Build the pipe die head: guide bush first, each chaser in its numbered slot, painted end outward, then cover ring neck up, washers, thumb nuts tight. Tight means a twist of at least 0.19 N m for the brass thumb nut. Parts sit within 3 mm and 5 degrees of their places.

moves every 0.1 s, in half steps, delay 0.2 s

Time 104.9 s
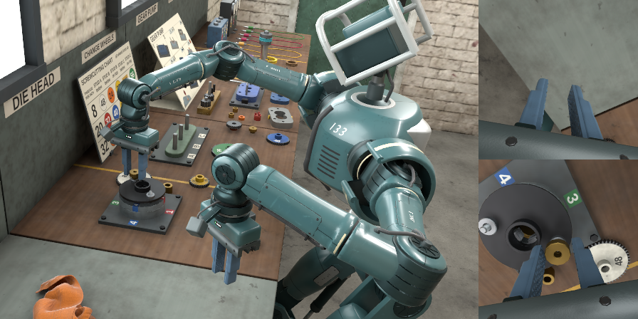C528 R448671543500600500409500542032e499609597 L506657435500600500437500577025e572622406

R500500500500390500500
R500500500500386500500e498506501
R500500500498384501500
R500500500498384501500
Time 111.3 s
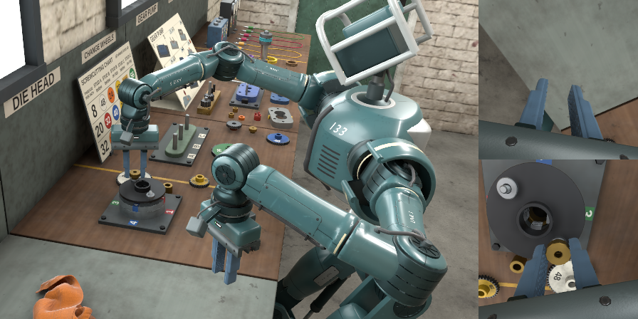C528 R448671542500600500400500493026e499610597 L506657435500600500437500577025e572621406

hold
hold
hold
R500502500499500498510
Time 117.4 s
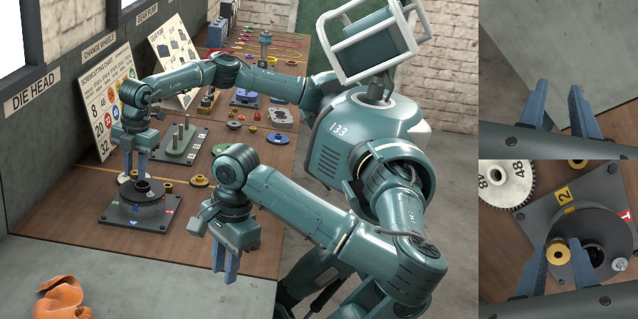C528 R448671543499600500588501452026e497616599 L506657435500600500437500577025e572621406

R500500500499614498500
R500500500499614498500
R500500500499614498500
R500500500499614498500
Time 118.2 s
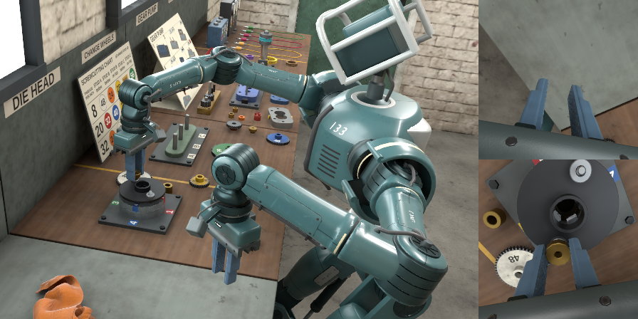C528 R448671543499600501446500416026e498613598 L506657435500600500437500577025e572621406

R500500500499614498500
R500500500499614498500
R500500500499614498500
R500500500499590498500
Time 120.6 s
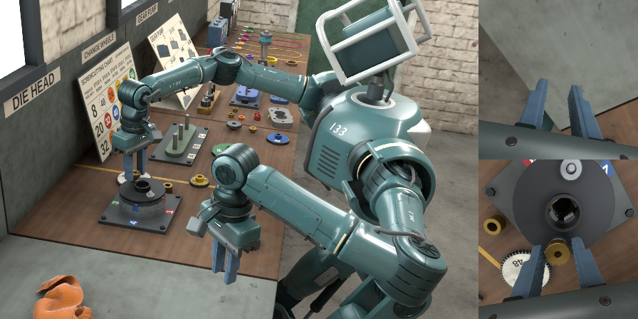C528 R448671543500600500464500407032e498614598 L506657435500600500437500577025e572622406

R500500500500384500500
R500500500500386500500
R500502500498386501500
R500500500498386501500
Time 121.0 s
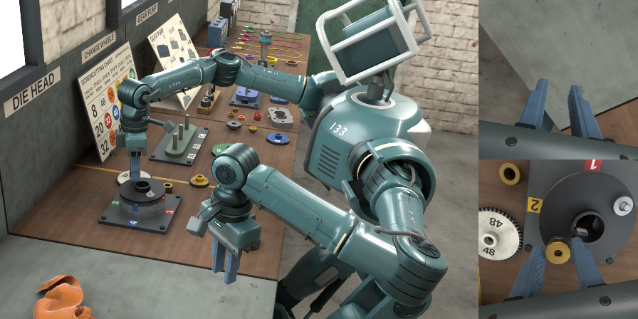C528 R448671543500600500545500411032e497616598 L506657435500600500437500577025e572621406

R500500500498384501500
R499498498500386500500
R498500501501384502500
R500500500498386501500
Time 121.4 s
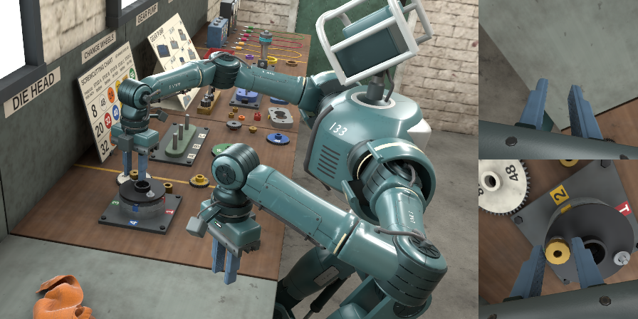C528 R448671543500600500596500472032e497617599 L506657435500600500437500577025e572621406

R500500500498386501500
R500500500500386500500
R500500500500386500500e502496499
R500500500500384500500
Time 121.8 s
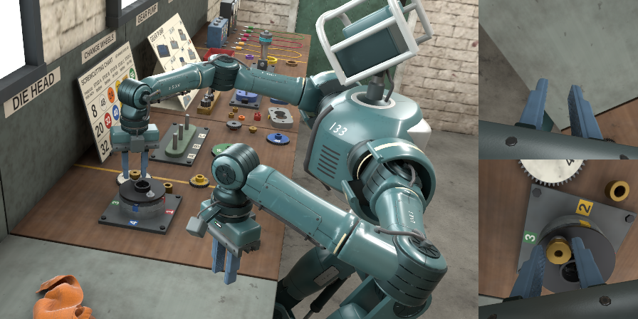C528 R448671543500600500586500551032e497619599 L506657435500600500437500577025e572621406

R500500500498384501500
R500500500498386501500
R500500500500388500500
R500500500501386502500
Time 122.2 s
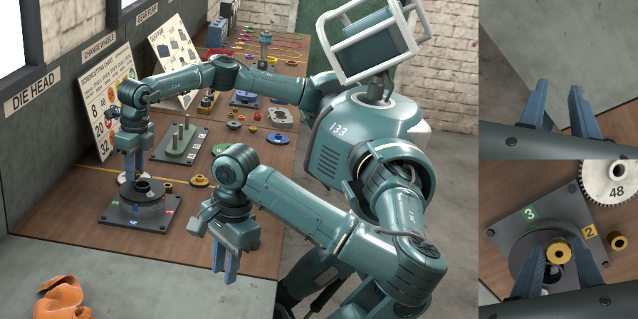C528 R448671542500600500531500595032e497619599 L506657435500600500437500577025e572622406

R500500500499384503500
R500500500498408501500
R498500501500454500500
hold
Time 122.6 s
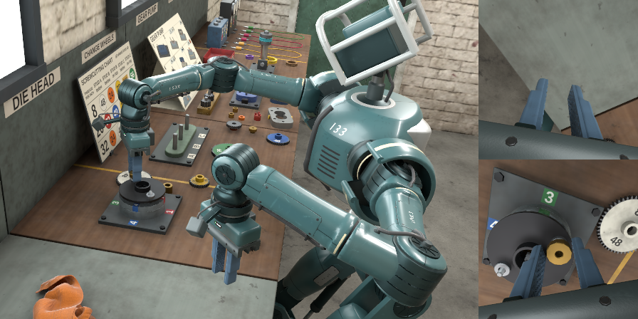C528 R448671543500600499447500585032e497620600 L506657435500600500437500577025e572622406

hold
R500500500500500500500
hold
hold
R500500500500500500468
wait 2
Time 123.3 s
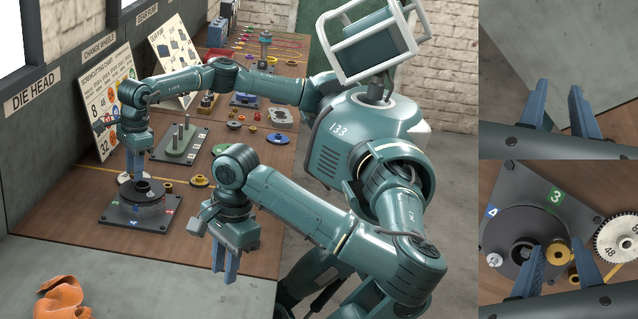C528 R448671543500600500443500582032e497620599 L506657435500600500437500577025e572622406

hold
R500500500500524500500
R500500500500566500500
R500500500502598499500
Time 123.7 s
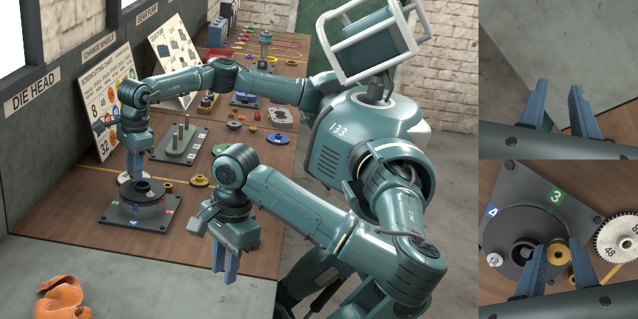C528 R448671543500600500447500585026e497620599 L506657435500600500437500577025e572622406

R501500502502610499500
R500500500502612499500
R500500500501612497500
R500500500501610497500
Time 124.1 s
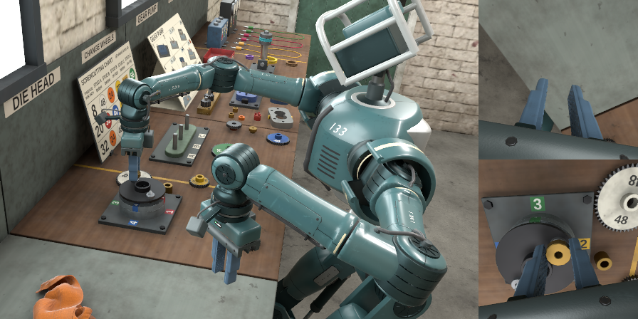C528 R448671543500600500518500598026e497620600 L506657435500600500437500577025e572622406

R500500500501612497500e504486498
R500500500502612499500
R500500500502612499500
R500500500501610497500
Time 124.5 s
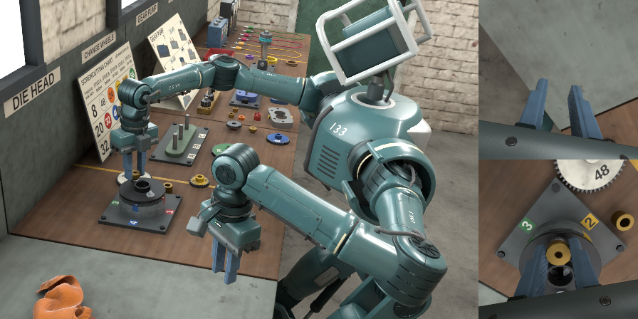C528 R448671543500600500583500556026e497618599 L506657435500600500437500577025e572622406

R500500500501612497500
R500500500501612497500
R500500500501612497500
R500500500501612497500
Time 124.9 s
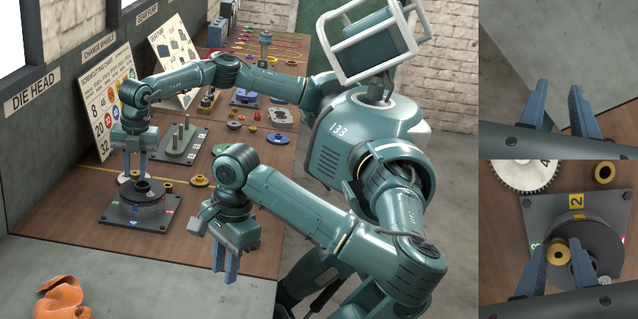C528 R448671543499600500598501480026e497617600 L506657435500600500437500577025e572622406

R499500498499610498500
R499500498499612498500
R499500498499612498500
R499500498499614498500
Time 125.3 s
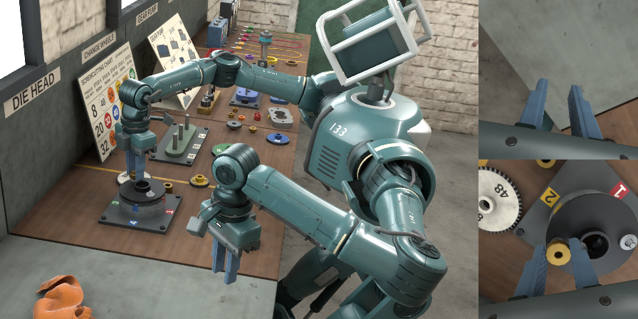C528 R448671543500600500555501416026e497616599 L506657435500600500437500577025e572622406

R500500500499614498500
R500500500500614500500
R500500500502616499500
R500500500502616499500
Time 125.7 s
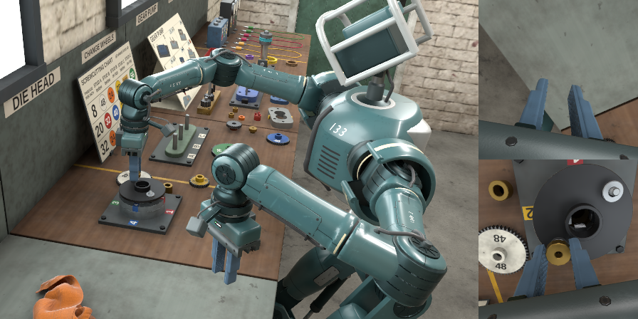C528 R448671543500600500480500402026e498614599 L506657435500600500437500577025e572622406

R498502501500616500500
R498502501500616500500e503484496
R500502500501618497500
R500502500501602497500
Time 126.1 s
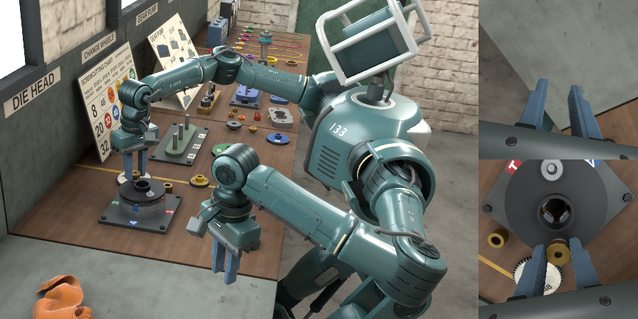C528 R448671542500600500422499438028e498613598 L506657435500600500437500577025e572622406

R500502500500574500500
R500500500500548500500
R501500502500524500500
hold
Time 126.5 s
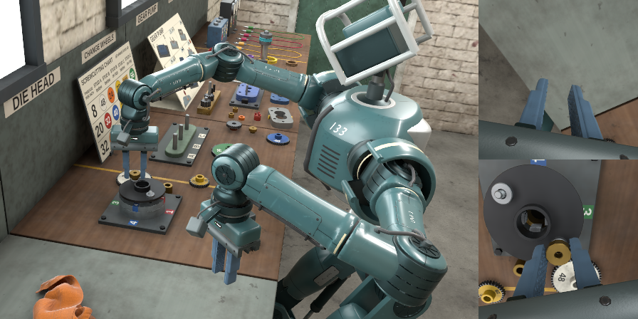C528 R448671542500600500400500497027e498611598 L506657435500600500437500577025e572621406

hold
hold
R500500500502502499511
hold
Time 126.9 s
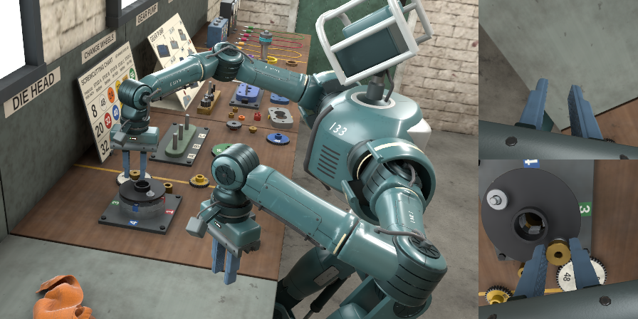C528 R448671542500600499400500500027e498611598 L506657435500600500437500577025e572621406

R500500500
hold
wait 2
R500478500
R503456505500496500500
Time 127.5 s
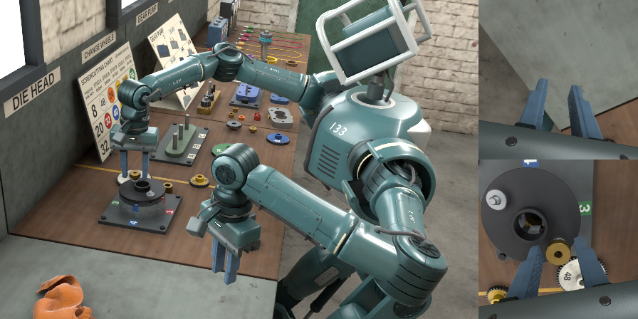C528 R448671543500600500400500501038e498611597 L506657435500600500437500577025e572621406

R519450528500484500500
R536462556500472500500
R549474581498464501500
R557484592498460501500
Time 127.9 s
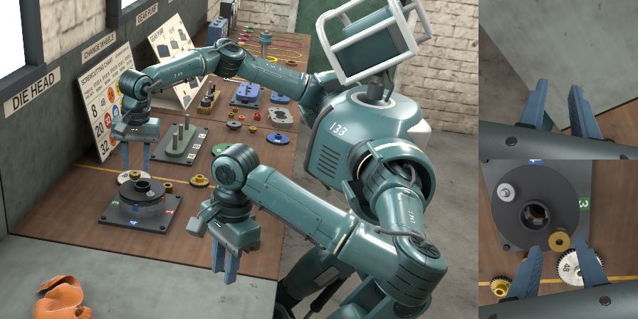C528 R450664546500600500400500494038e501606605 L506657435500600500437500577025e572621406

R562490596500458500500
R562496596502458499500
R562498596502456499500
R560500597502456499500
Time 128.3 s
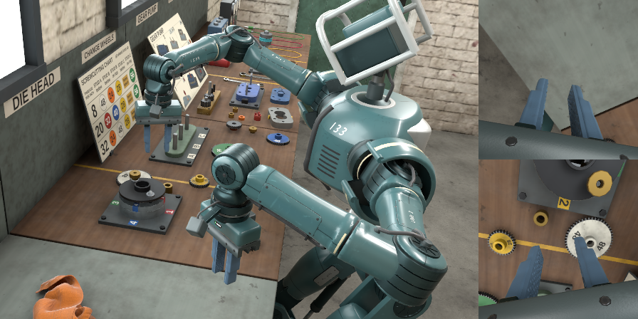C528 R462661565499600500406499466038e508604628 L506657435500600500437500577025e572621406

R561500599501458497500
R561500599499458498500e571518589
R562500596500458500500
R562500596502458499500
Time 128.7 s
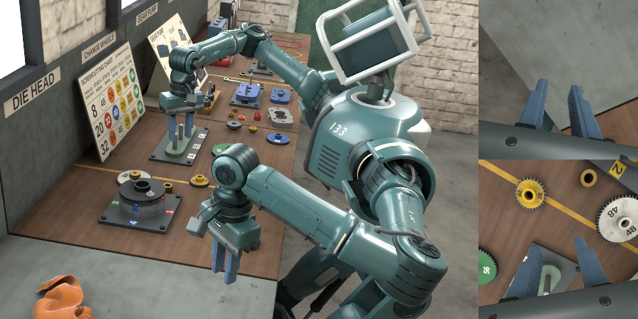C528 R475661585500600500421500439038e522607648 L506657435500600500437500577025e572621406

R561500599502458499500
R561500599502456499500
R560500597502458499500
R560500597502458499500
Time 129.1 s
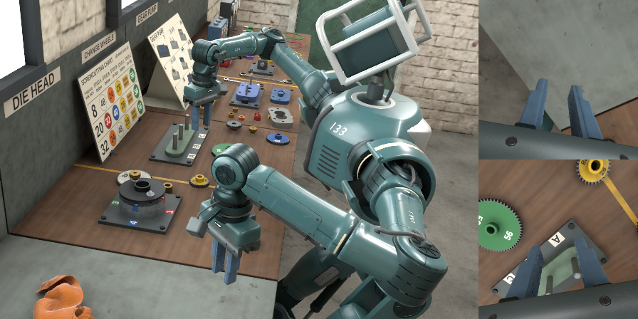C528 R488661605500600500443499418038e539616663 L506657435500600500437500577025e572621406

R561498599500458500500
R561498599500458500500
R560500597502458499500
R560502597502458499500
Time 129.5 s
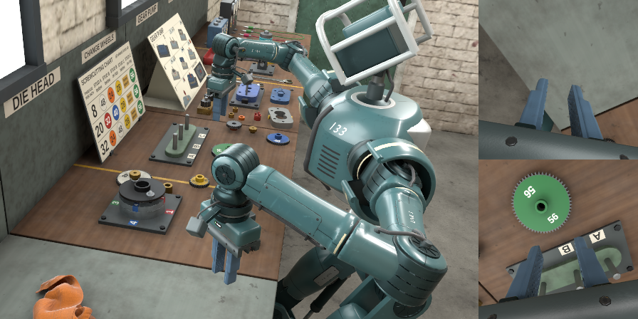C528 R501661626499600499471499404038e560629672 L506657435500600500437500577025e572621406

R560506597502456499500
R560512597502458499500e595528496
R559522596502458499500e604508491
R556534590502458499500e598494485
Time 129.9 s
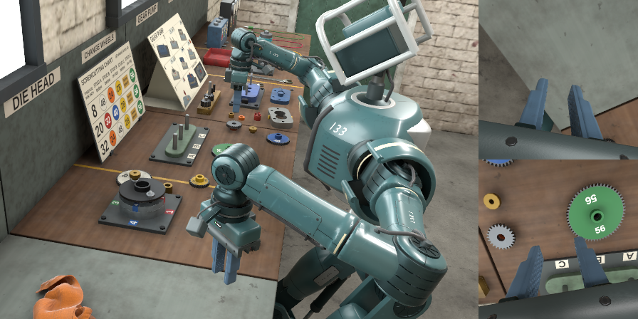C528 R514662645499600499502499400038e579640672 L506657435500600500437500577025e572621406

R543550574502460499500e588484483
R534562557502464499500e572468483
R519556533502472499500e548464488
R507542514500482500500e526470493
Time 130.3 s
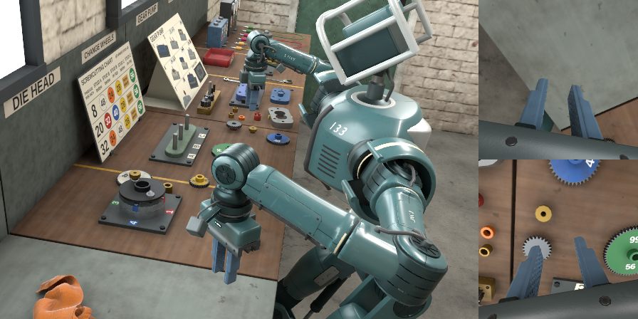C528 R525670662500600500530500405038e597636669 L506657435500600500437500577025e572621406

R502524504500490500500e510484497
R500508500
hold
hold
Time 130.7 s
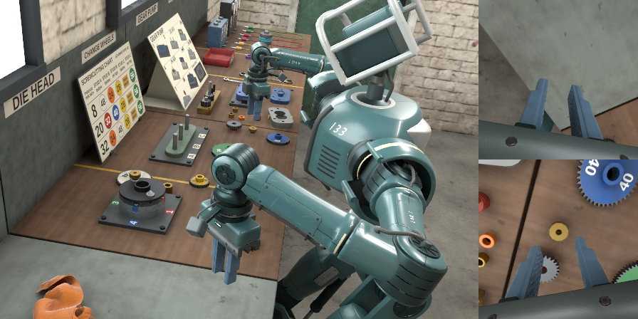C528 R526677666500600500541500409038e601632668 L506657435500600500437500577025e572621406

R502518499500484500505
R506536499500466500500
R506546499500460500500
R503544501500466500500
